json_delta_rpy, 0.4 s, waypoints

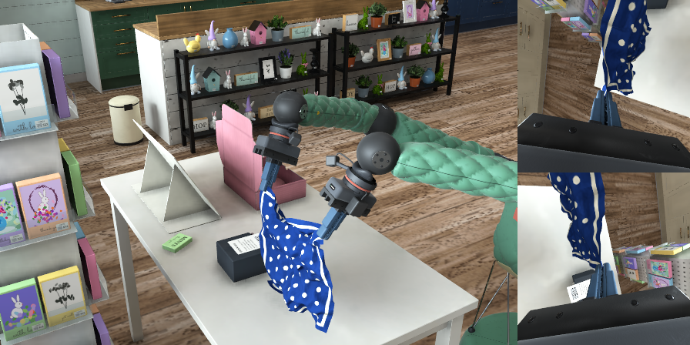R 1070 -65 323, 45 23 -86, 87 8 48, 2. L 1047 191 322, 49 -16 -86, -87 -7 -48, 2. Base. Camera 1584 1092 954, -36 -83 -42, -91 40 -2

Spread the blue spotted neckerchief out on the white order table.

{"right": {"position": {"x": -55.1, "y": -4.3, "z": -24.6}, "rotation": {"roll": -0.2, "pitch": -0.6, "yaw": -0.1}, "grip": 0.00}, "left": {"position": {"x": -54.5, "y": -4.6, "z": -23.9}, "rotation": {"roll": -0.1, "pitch": 0.0, "yaw": 0.0}, "grip": 0.00}, "base": {"forward": 0.0, "left": 0.1, "turn_left": 0.0}}
